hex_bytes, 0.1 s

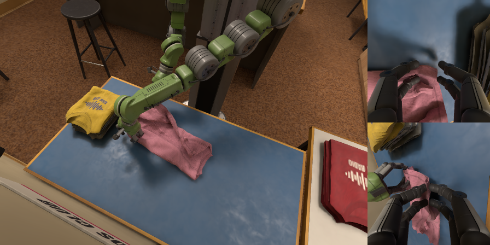R -92 696 550, -30 84 -45, 47 54 70, 0, tips 18 -8 145, 18 7 144, -18 7 144, -18 -9 145. L -205 772 411, -17 98 12, -81 -21 55, 37, tips 19 27 147, 18 -27 146, -18 -27 147, -18 26 147. Base. Camera 1615, 5 85 53, 100 -6 0

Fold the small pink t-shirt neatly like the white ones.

80284082E7C57F47F5FFF800800800800800800800800800800800800800800800800800800B29800800800800800800800800800800800800800800800
